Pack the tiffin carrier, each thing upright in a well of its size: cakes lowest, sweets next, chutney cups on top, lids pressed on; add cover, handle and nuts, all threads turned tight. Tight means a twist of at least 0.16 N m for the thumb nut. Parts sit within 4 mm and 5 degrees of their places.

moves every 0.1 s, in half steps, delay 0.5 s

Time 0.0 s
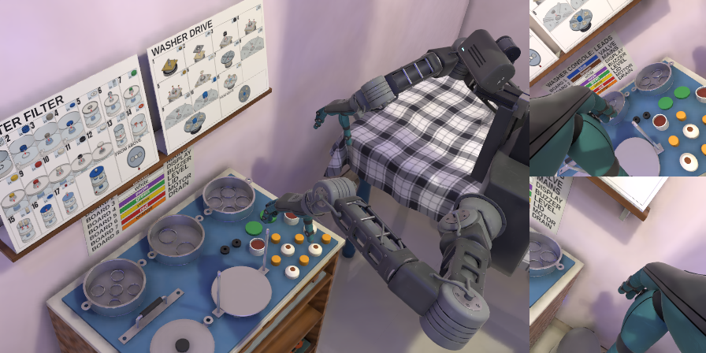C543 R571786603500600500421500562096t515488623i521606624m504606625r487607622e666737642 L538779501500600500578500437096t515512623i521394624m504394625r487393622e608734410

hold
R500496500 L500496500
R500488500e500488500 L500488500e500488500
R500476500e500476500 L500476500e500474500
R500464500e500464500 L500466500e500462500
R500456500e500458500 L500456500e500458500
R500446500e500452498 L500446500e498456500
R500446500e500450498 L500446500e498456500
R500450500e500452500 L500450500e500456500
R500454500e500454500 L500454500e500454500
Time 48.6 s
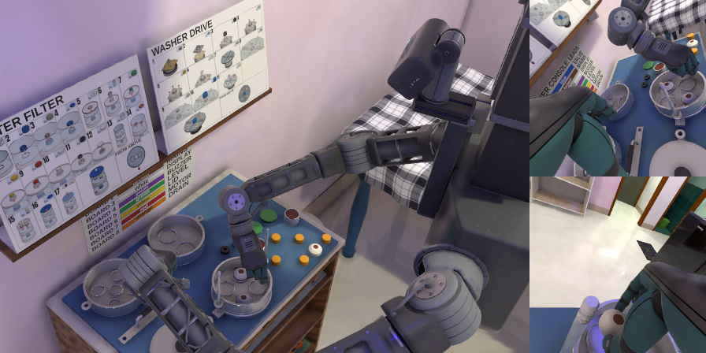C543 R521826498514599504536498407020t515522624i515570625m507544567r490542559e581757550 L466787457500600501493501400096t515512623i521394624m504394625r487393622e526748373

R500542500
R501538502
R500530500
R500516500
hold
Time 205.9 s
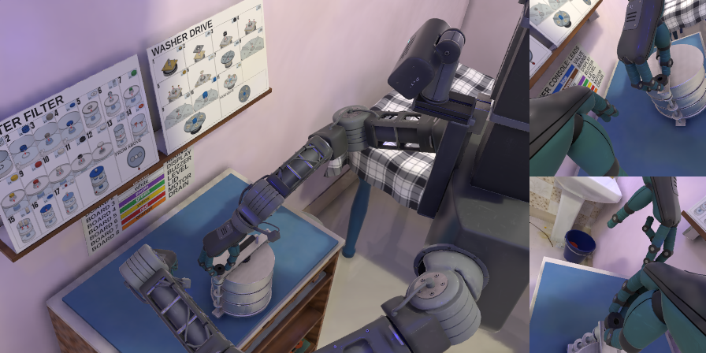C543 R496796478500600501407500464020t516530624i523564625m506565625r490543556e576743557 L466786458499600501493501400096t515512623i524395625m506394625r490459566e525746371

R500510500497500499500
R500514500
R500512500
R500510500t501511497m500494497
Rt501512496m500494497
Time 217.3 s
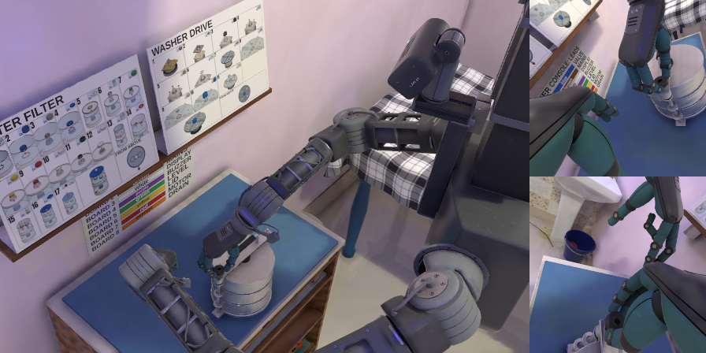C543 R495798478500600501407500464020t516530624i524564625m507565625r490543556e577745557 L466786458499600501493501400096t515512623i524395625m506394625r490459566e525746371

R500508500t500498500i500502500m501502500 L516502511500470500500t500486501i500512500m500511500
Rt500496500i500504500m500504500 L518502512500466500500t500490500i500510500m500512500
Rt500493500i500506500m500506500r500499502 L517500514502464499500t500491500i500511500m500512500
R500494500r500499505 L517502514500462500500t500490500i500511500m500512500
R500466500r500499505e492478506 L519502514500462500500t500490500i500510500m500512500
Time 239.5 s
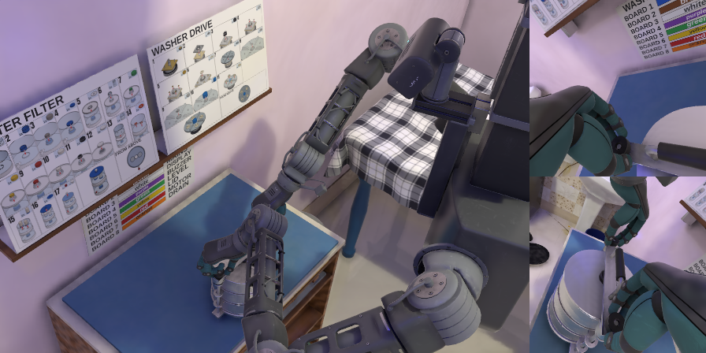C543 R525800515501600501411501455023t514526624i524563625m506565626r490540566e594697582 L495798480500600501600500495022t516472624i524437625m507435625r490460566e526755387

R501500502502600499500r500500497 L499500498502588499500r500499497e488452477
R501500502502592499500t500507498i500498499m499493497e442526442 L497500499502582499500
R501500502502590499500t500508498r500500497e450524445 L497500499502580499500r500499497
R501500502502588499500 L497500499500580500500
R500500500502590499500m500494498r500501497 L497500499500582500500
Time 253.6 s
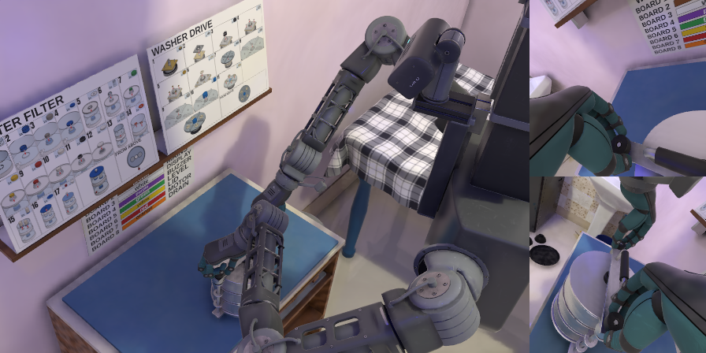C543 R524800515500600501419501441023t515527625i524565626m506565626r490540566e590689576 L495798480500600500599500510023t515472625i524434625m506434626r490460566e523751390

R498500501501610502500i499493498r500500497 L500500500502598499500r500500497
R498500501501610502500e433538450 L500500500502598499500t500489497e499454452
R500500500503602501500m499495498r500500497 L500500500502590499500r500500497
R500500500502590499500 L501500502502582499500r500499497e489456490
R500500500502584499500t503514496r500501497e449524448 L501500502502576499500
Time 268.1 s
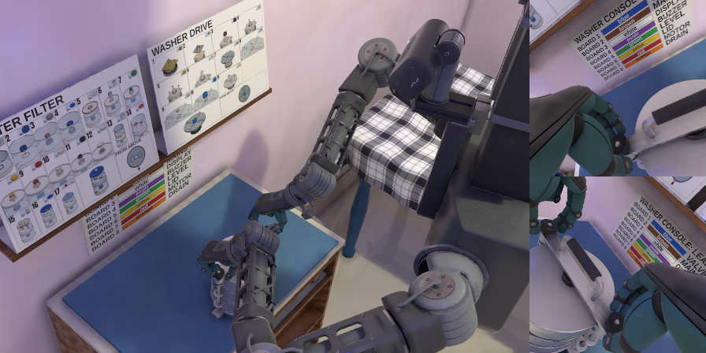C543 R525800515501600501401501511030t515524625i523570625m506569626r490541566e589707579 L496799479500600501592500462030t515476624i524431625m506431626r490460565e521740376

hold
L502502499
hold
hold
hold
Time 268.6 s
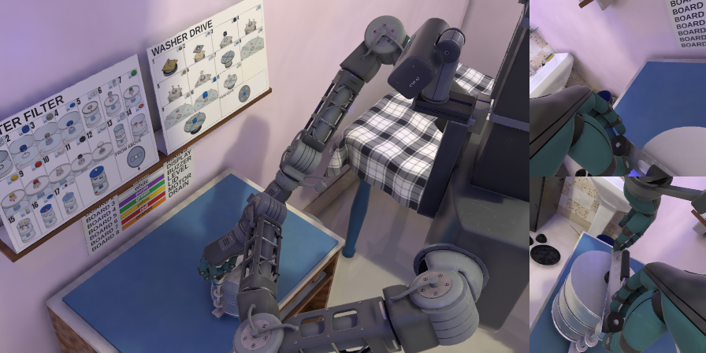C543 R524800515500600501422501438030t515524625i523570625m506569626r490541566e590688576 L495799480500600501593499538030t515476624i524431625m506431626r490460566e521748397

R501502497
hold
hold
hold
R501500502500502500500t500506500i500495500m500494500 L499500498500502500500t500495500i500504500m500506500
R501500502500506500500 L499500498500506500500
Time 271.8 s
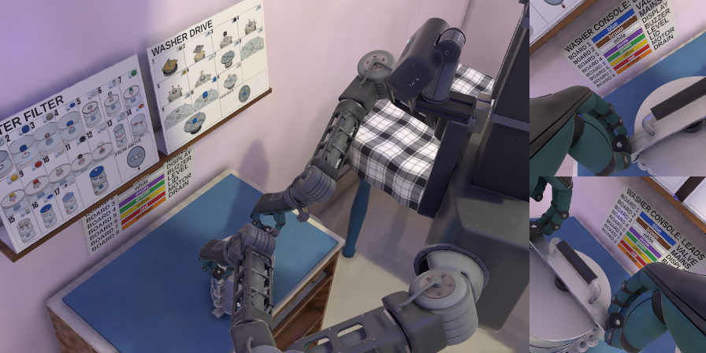C543 R524800515500600500406500534018t515530624i524562625m506564626r490543556e590716580 L495799479500600501582500443019t515470624i524435625m506437625r490457556e521738374

R500500504500574500500e456528462 L499498503498576501500e495458474
R500500500500570500500 L499498498500572500500
R501498502502536499500 L498496501502536499500t501482494m500508497
Rt500516495i499494498m501489495 Lt500480494i498509497m500509497
Rt500518495i499493498m500488495 Lt500478492i498511496m500510496
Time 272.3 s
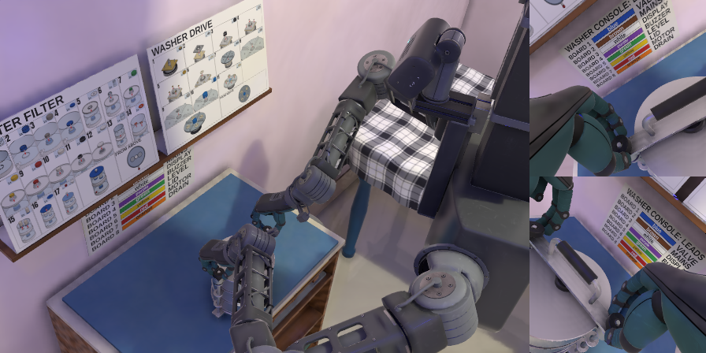C543 R524800515500600500406500535018t515530624i523562625m505564626r490543556e590716580 L495799479500600501581500441019t515470624i524435625m506437625r490457556e521738374

Rt500522493i499491497m500486494
R501500502500514500500t500523492 L501498502500516500500e493476503
R501500502500540500500 L501498502500542500500t500486496i499507498m500507497
R501500502500560500500m499486493 L498498501500562500500
R503500501500560500500e472522464 L498498501500560500500
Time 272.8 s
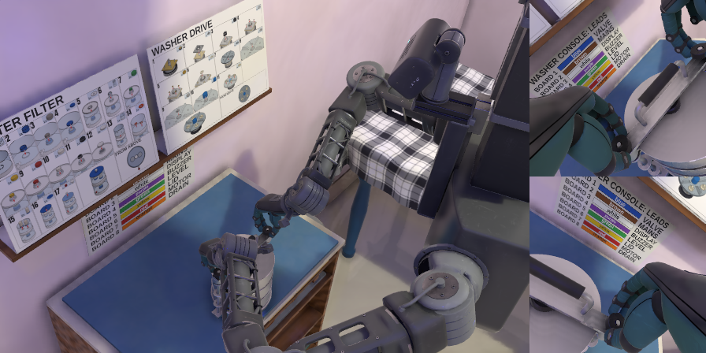C543 R524800515500600500427500569018t515529624i523562625m506564626r490543556e583721574 L495799479500600501552500415019t515470624i524435625m506437625r490457556e520732370

R502498499500536500500t499517495i499494498m499488495 L498498501500536500500t501485495i498508498m500508497
Rt500519494i499493498m499487495 L501498502t500482494i498509498m500509497
Rt500521493i498492497m499486494 L501498502500502500500t500480493i498510497m500509496
Rt501523492i498491497m499485493 Lt500484495i499509497m500508497
Lt500485495i499508497m500507497
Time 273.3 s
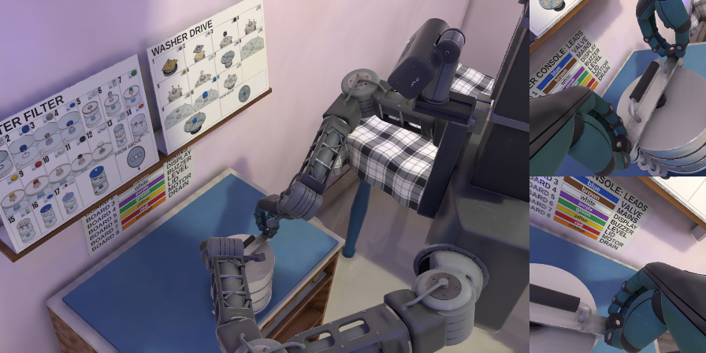C543 R524800515499600500451500587018t515530625i524562625m506564626r490543556e580724570 L495799479500600500524500403019t515470624i524435625m506437625r490457556e519728370

R503500501499506498500 L500498500500508500500
R501500502499532498500 L502498499500532500500
R500500500500556500500 L500498500500556500500i498508498
R502500499500564500500e474508465 L500498500500566500500e498532527
R502498499500544500500t499517495i499494498m500488495 L503496501502546499500
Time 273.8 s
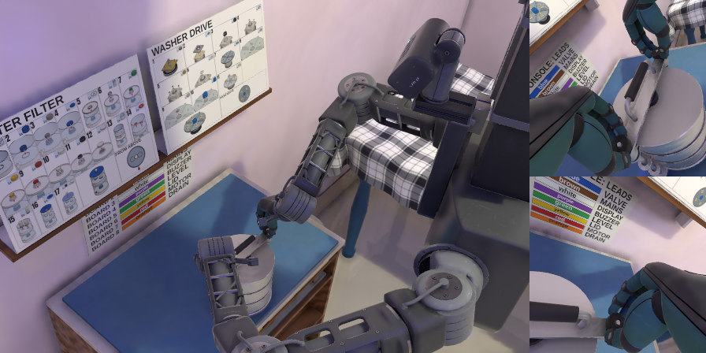C543 R524800515499600500461500592018t515530624i524562625m506564626r490543556e578726567 L495799480500600501514501401019t516470624i524435625m506437625r490457556e519727371

Rt500518495i499493498m500487495 L503498501502520499500t499486496
Rt500516495i499495498m500488495 L502498499
Rt500517495i499494498 Lt500483495i499509498m500509497
Rt501520494i499493498m500486494 Lt501485496i499508498m500508497
R502500499500502500500t501523492i499491497m500485493e497492497 L502498499498502501500
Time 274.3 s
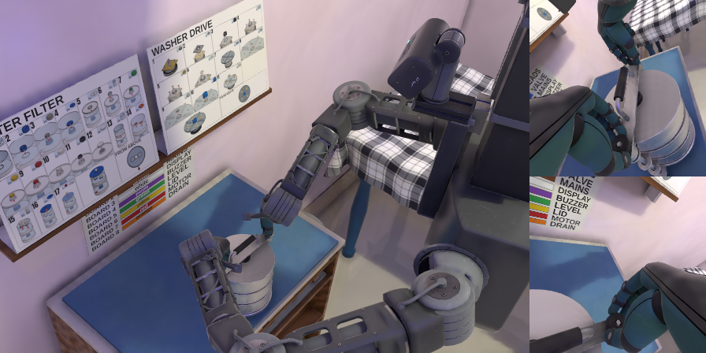C543 R524800515500600500497500600018t515530624i524562625m505564626r490543556e575729563 L495799480500600501477501403019t515470624i524435625m506436626r490457556e518730374

R502500499500520500500e488484488 L501498497498520501500t501484495
R500500500499538498500i498491497e480478478 L501498497500540500500t502482494i498509497m500509496
R500498500499532498500t501517495i498495498m499488495 L499498498500534500500t502483494
R501498497500514500500t501516495 Lt501486496i499508498m500508497
L502496499500502500500
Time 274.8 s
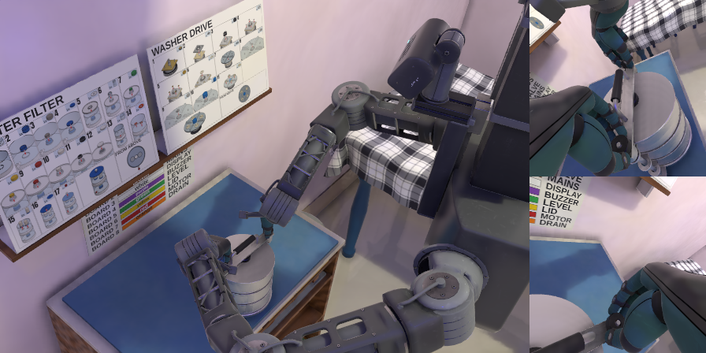C543 R524800515500600500500500600018t514530625i524562625m506564626r490543556e574729561 L495799480500600501473501404019t514470624i524435625m506436626r490457556e518732376

Rt501518494i499493498m499487494 Lt501484495i499509497
Rt501516495i499494498m500489495 Lt501486496i498507498m500507498
R504500498500496500500t500506499i500498500m500496499 L500498500500496500500t500495499i499503499m500503499
R504500498500490500500t500499500i500501500m500501500 L499498503500490500500t500501500i500499500m500499500
R504498498500468500500t500497500i500503500m500503500 L501498502500468500500t500503500i500497500m500497500
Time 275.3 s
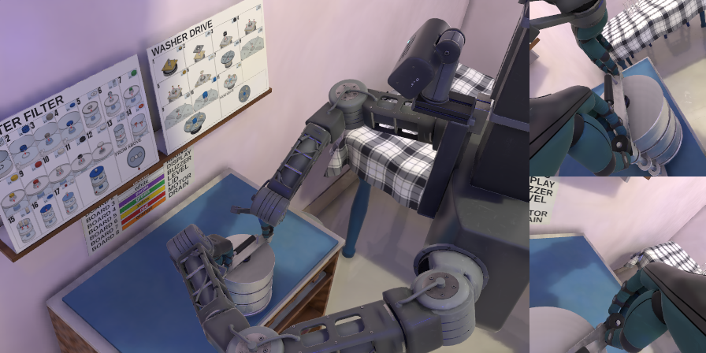C543 R524800515500600500520500598019t514530625i523562625m506564626r490543556e571726559 L495799480500600501455501411019t515470624i524435625m506436626r490457556e518733380

R504500498500442500500t499495500i500504500m500504500e509468522 L500498500500442500500t500504500i500495500m500495500
R504500498500426500500t499494500i500506500m500504500r500498504 L502500499498426501500
R501500502500424500500t500496500i500505500r500499505 L502502499500426500500i500498500m500497500
R501500502500428500500t500499500i500503500m500501499r500499506 L503500501500428500500r500502505e508498477
R500498500500430500500i500499500r500499506 L502500499501430497500i500501500m500499499r500501505
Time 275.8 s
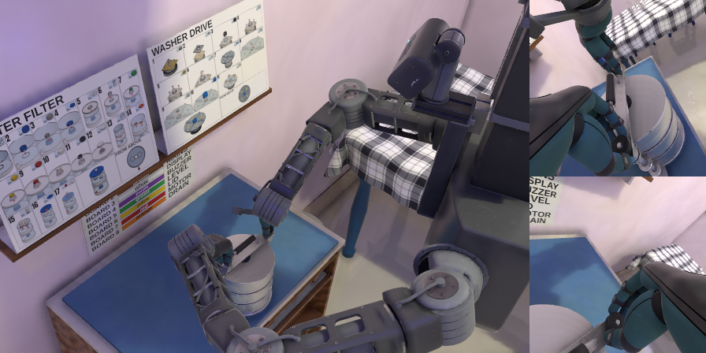C543 R524800515500600500515500599021t515529625i524564625m506566626r490543556e571725559 L495799480500600501459501409022t515472625i524434625m506436626r490457556e518733379

R500500500500428500500i500499500m500499499r500499505e532468539 L503500501500428500500r500501505
R501500502500426500500i500499500 L498500501500424500500r500501505
R501500502500424500500e543466545 L499500503501420502500m501500500r500501505
R501502502499412498500r500500501 L501502502500410500500r500501504
R500498500499398498500e560462548 L501498502500396500500
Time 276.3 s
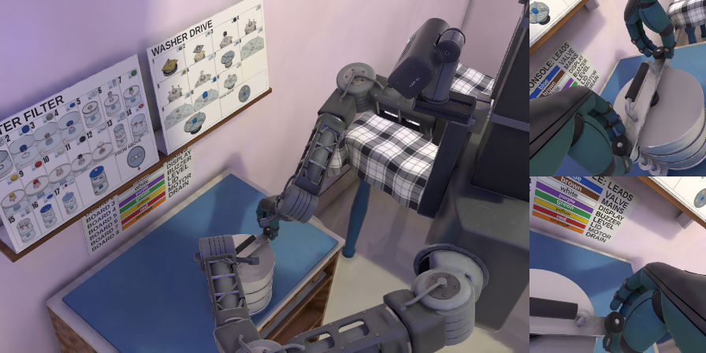C543 R525800515500600500454500589032t514523625i524571625m506570626r490541561e575718566 L495798480500600500520500402030t515475624i524430625m506431626r490458558e519729371

R499496503498390501500e563454545 L497496503501388502500
R499498503498388501500 L499500503501388502500e495538589
R500500500497394499500 L500502500498392501500
R499500498497400499500e481406467 L500500500497398499500
R496498502498426501500 L500500500497424499500
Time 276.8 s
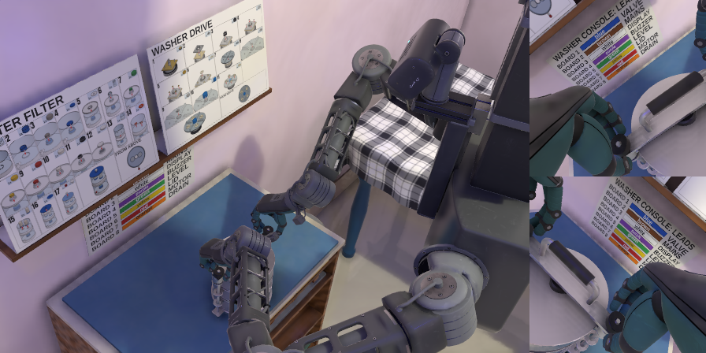C543 R525801515501600501406500535031t515524625i524569625m506569625r490540566e585710577 L495799480501600500580500440030t515475625i524431625m507430625r490459565e520736373

R493496505499464503500 L502500499498462501500
R497500499
L501502497
hold
hold
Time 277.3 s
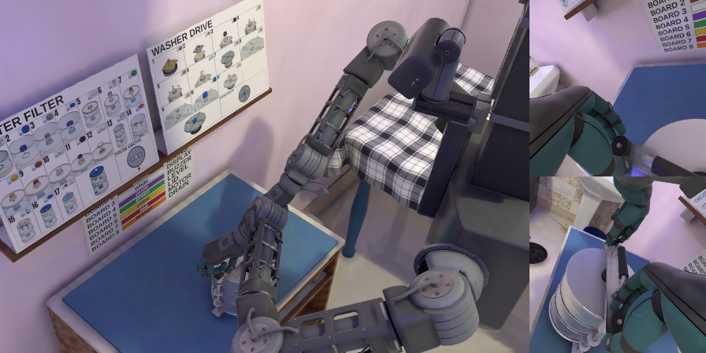C543 R526801515501600501416501445031t515524625i524569625m506569625r490540566e593694580 L495798480500600502596499529030t515475625i524431625m507430625r490460566e520746393

hold
L502502499
hold
hold
Rt500503500i500499500 Lt500498500i500501500m500501500
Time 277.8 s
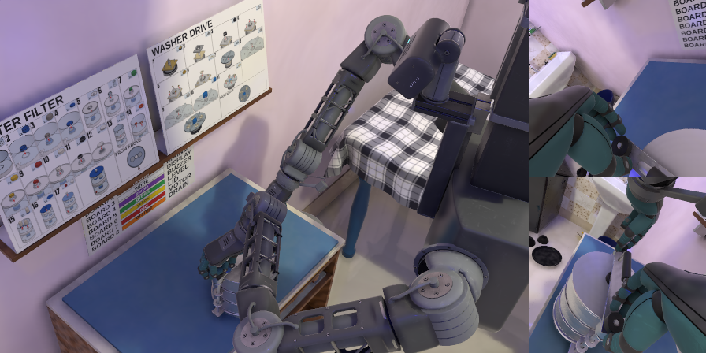C543 R525801515500600500421500438031t515524625i524569625m506569625r490540566e589688575 L495798480500600501593500538030t515475625i524431625m507430625r490460566e521748398

R501500502500504500500t500506500i500495500m500496500 L497500499499504498500t500494500i500505500m500505500
R501500502500506500500t500506500 L497500499500506500500
R501500502500508500500t500501499i500495500m500496500e514520518 L498500501500508500500t500495500i500505500m500505500
R499500498500512500500i500495500m500496500e520536526 L500500500500514500500t501500500i500501500m500505500e495488489
R501500497500536500500i500497500m500495500e540582548 L500500500500536500500t501495498i499503499m500502499
R502500499500560500500t501504500i500499500m500499500e545608548 L500500500500560500500t501486496i499507498m499505498r500500498
R503502503500574500500t501511498i499497499m500498499r500500498 L502500499500572500500t501481494i499508498m499506497r500500497
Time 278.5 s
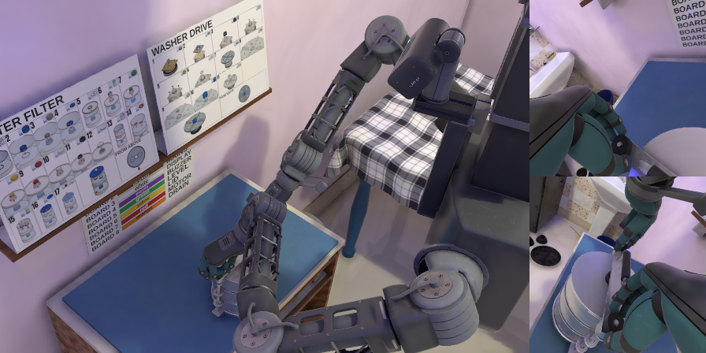C543 R525801515500600500420500440025t515527625i524567625m506567625r490540566e590688576 L495799480500600501593499536024t515472625i524434625m507433625r490460566e521748397

R500500504500572500500t502517496i499493498m499493497r500500497 L500498500500570500500i499508498
R499500503501546502500t502520493i498489496m499488495 L500498500500546500500t500482494i498509497m500507497r500500497
R499500503501518502500t501520493r500500497 Lt500480494i498511497m500508497r500500497
Rt500513496i499493497m500492496r500500497 Lt500479493i498512496m500509496
Rt500515495i498492497m500491496 L498498501502500499500t500482494i499511497m500508497r500499497
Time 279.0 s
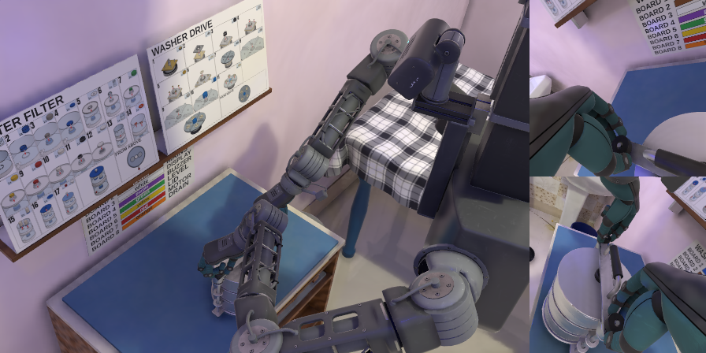C543 R525800515500600500405500467022t515528624i524563626m507566626r490540566e597703584 L495799480500600500600500505020t516471624i524435625m506436625r490459565e520745391

Rt500517495i498491497m500490496r500500497
Rt501520494i498489497m499489496 Lt499482494i498510497r500499497
R499498503502508499500r500501497 L498498501500508500500
R499500503501546497500e476512484 L498500501500546500500e501478467
R499500503500580500500t500519493i498489496r500501498 L498500501500580500500r500499499
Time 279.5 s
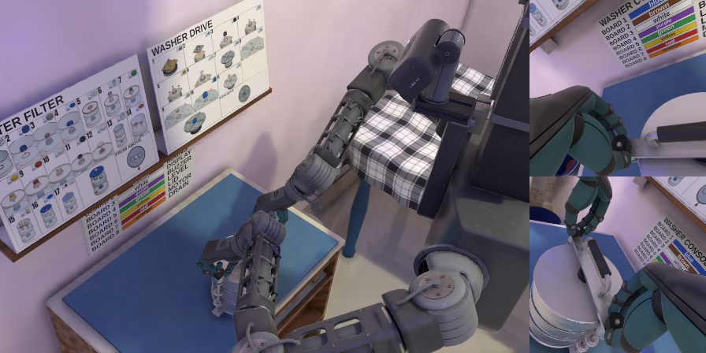C543 R525800515500600500400500494019t516530624i524562625m506565625r490541561e597711585 L495799480500600500598500478019t516469624i524435625m506436625r490459560e520742383

R499500503501564502500 L497498499500564500500t501480493i498511497m500509496
Rt499516495i498491497m500490496r500501499 Lt500478492r500499499
R502498504502504499500t500512496i499493498m500492497 Li498512496
Rt500515495i499492497m500491496r500501499
Rt500517494i498490496m500490496
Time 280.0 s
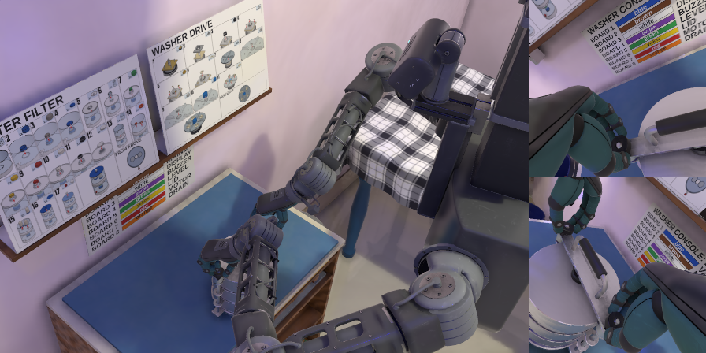C543 R525800515501600500401501515018t516531624i524563625m506565625r490541557e595713584 L495799480500600501591500459019t515470624i524435625m506436625r490458557e520740380

R501500502500506500500t500519493i498489496m500489495 L498498501500506500500
R499500503499536498500e474506481 L498498501500538500500e499480483
R499500503499570498500 L500500500500572500500e495456474
R501498502502568499500 L497498499500568500500
R503498503502536499500t499516495i498492497m500491497 L497498499502536499500
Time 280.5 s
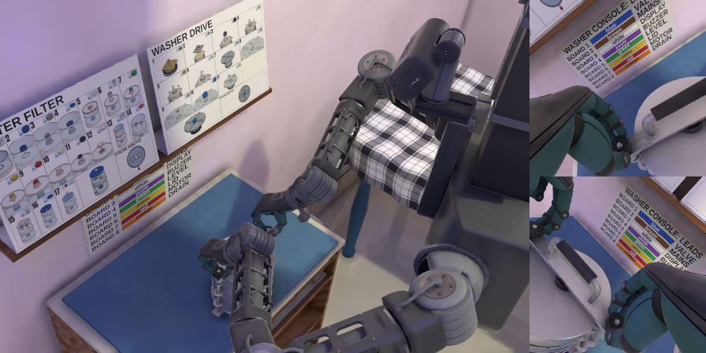C543 R525800515499600500406500535019t515530624i524562625m506565625r490543556e591716581 L495799480500600501581500441019t515470624i524436625m506437625r490457556e520737374

R503498503502510499500t499513496i498494498m500492497
Rt500515496i498492498m500491497 L498498501500502500500
Rt500517494i498491497m499490496
Rt500520494i498489497m499489496
R502500504500514500500 L500498500500514500500t499479493e494480502
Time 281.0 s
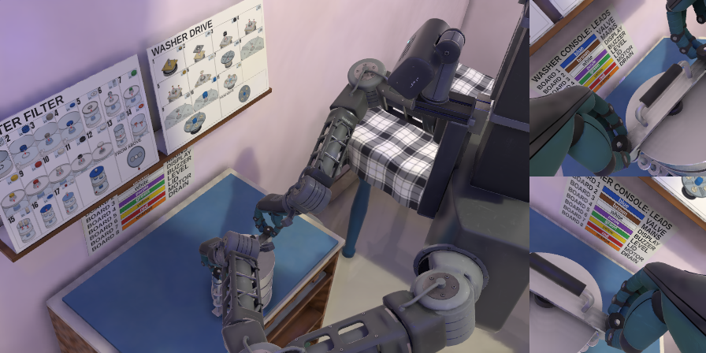C543 R525800515500600500427500568018t515530624i524562625m506565625r490543556e584719575 L495799480500600500552500415018t515469624i524435625m505436625r490457556e520731371

R502500504500540500500 L500500500500540500500
R501500502501558497500 L498500501500560500500
R503500501501560497500e472524466 L498498501500560500500
R503500501502538499500 L498498501500538500500
hold
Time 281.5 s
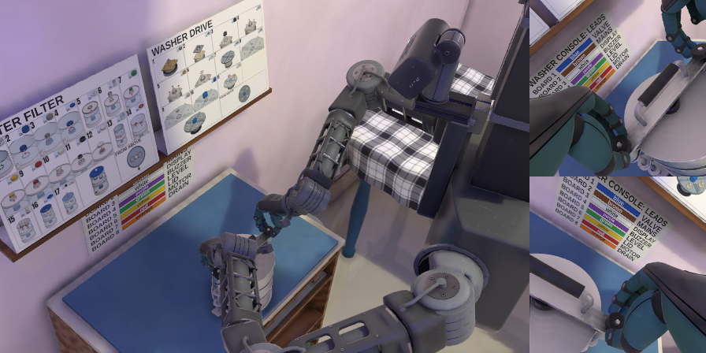C543 R525800515500600500429500570019t515530624i524562625m506565625r490543556e583720574 L495799480500600501550501413018t515469624i524435625m505436625r490457556e520731370

hold
R503500503499504498500 L498498501500504500500
R503500501499526498500 L498498501500526500500
R503500501499550498500 L498500501500552500500
R503500501499564498500e480520469 L498498501500566500500e498530527
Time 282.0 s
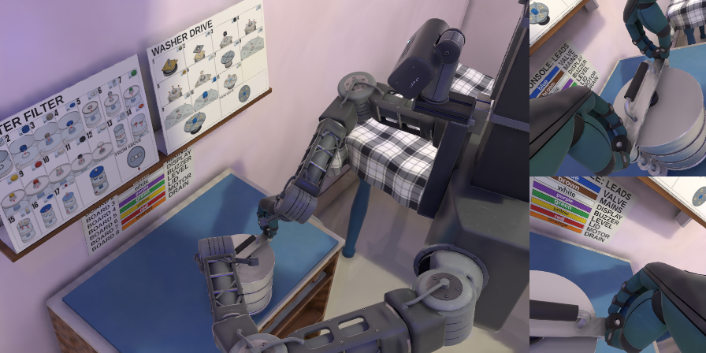C543 R525800515499600500462499592019t515530624i524562625m506565625r490543556e578725567 L495799480500600501512501401018t514469624i524435625m505436625r490457556e518726372

R503500501500550500500 L501498502500552500500
R503500501502524499500 L501498502500526500500
Re496496495
hold
hold
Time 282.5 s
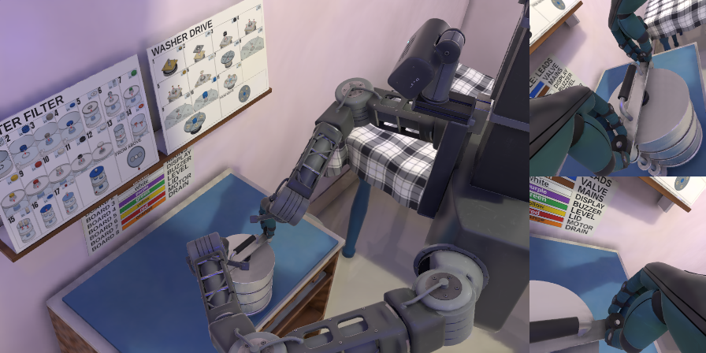C543 R525800515500600500485500599019t515530624i524562625m506565625r490543556e576728565 L495799480500600501489501401018t514469624i524435625m505436625r490457556e518727373

R502500499499502498500 L500498500500504500500
R502500499499522498500e489486490 L500498500500522500500
R502500499500538500500e481476482 L500498500500540500500
R502498499500530500500 L500498500499532498500
hold
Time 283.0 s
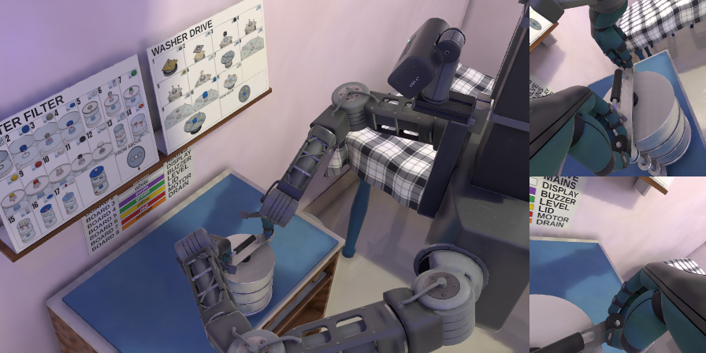C543 R525800515500600501502499600019t514530624i523562625m506565625r490543556e574729561 L495799480500600501472501404018t514469624i524435625m505435625r490457556e518731376

R502500499497502499500 L502498499500502500500t502481493i498513496m501511496
hold
Rt501516495i499493497m500492497 Lt502485495i498510497m500509496
R504500498500496500500t500505498i500498499m500497499e498488501 L501498502500496500500t500495499i499503499m499503499
R504500498500488500500t500499500i500501500m500501500e496476502 L500498504500488500500t500501500i500499500m499499500
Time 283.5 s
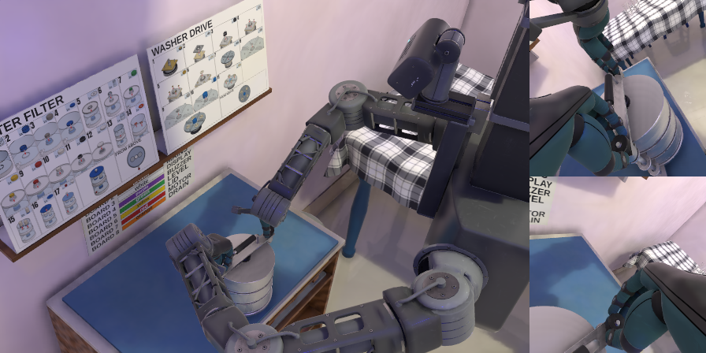C543 R525800515500600501522499598018t514530624i523562625m506565625r490543556e571726559 L495799480500600501453501412018t513468624i524435625m505435625r490457556e517732380

R504498498500462500500t500497500i500503500m500503500e500460511 L499498503498464501500t500502500i500496500m500496500
R504500498500436500500t499495500i499505500m500505500 L499500503498438501500t500503500i500495500m500495500
R502500499500422500500e514458529 L502502499500424500500m500497500
R502500499499424498500m500502500 L502502499502426499500i500499500e508488464
R500498500499428498500t501500500i500503500r500498504e527476538 L503500501502428499500
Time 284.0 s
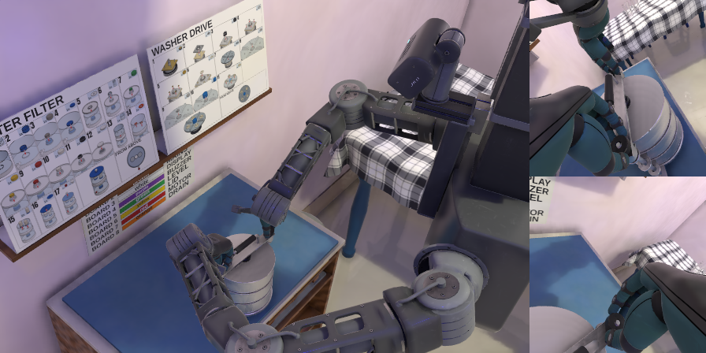C543 R525800515500600500521500598020t514529624i524562625m507565625r490543556e571726559 L495799480500600501455501411020t513470624i524435625m506435625r490457556e517732381

R501500502500430500500m500499500r500499505 L501498502500428500500t501502500r500501502e507508486
R501500502500428500500r500499505 L503500501500426500500t502502500r500501505
R500500500500424500500r500499506 L500502500500424500500m501500500r500501505
R500500500498420501500r500499505e546468546 L499498503500420500500r500501506
R500500500498410501500r500499504 L499498503500408500500r500501505
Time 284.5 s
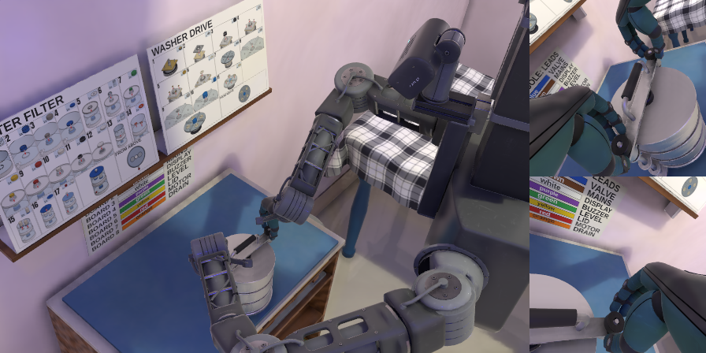C543 R526800515500600500465500594030t514524624i523568625m507570625r490543556e573716564 L494799481500600501508501400028t512473624i524430625m505431625r490457556e518729373

R501498502500398500500 L501500502500394500500r500501504e495538554
R501500502500390500500 L501500502501388502500
R501500502498390501500 L498500501501388502500e494536587
R500500500497396499500 L498500501498396501500r500500501
R498500501497404499500 L498500501498404501500
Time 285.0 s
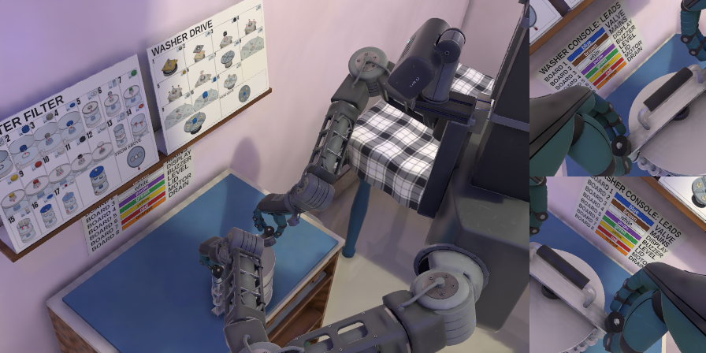C543 R526800515500600500414500550030t515524624i523570625m507569625r490540565e583711574 L495799481501600500569500427030t514475624i524431625m506431625r490459562e520733372

R494496502498434501500 L500500500497432499500
R494496502499470503500i501500500 L502502499497468499500
hold
hold
R500500500500504500500t500502500i500498500m500497500 L499500498500504500500t501498500i499502500m500502500
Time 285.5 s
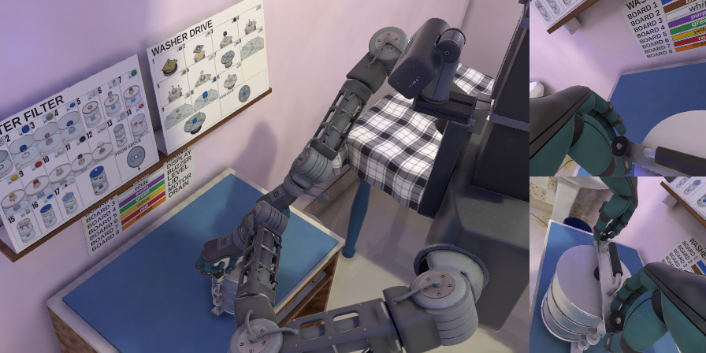C543 R526801515501600501409501459030t515524624i523570625m507569626r490540566e595700583 L495799481500600502599500513030t514475624i524431625m506431625r490460566e519743390

R500498500500506500500t500504500i500495500m500495500e509516511 L499498498500506500500t501495500i499505500m500505500
R502500499499508498500m500494500e513524516 L499500498500508500500
R501502497499514498500t500504500i500495500m500494500e518536523 L500500500500514500500t500496500i500505500m500505500
R501502497500536500500t500501500i500495500m500499499e533576536 L500500500500536500500t500501500i501500500m500505500
R502502499502560499500t500499500i500495500 L502500499500560500500t500496499i500502499m500501499e493474449
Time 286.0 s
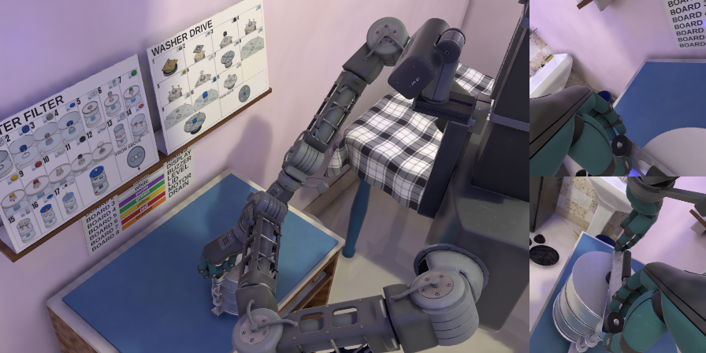C543 R526801515500600500419500441030t515524624i524570625m507569625r490540566e592691578 L495799481500600501594499535030t514475624i524431625m506431625r490459566e520746398

R503502501500574500500i500495500 L502502499500572500500t501486496i499506498m500504498r500500498
R499500503501572502500t501506499i499498499m499494499 L501500502502572499500t501482495i498509498m500505497r500500497
R500500504501548502500t502515496i498495498m499490497r500500498 L501500502502546499500t501484496m500506498
R500500504t503523493i497490496m499487496r500500497 Lt501485496r500500497
Rt502523493i498489496m500487495 L501500502500502500500i499510497r500500497
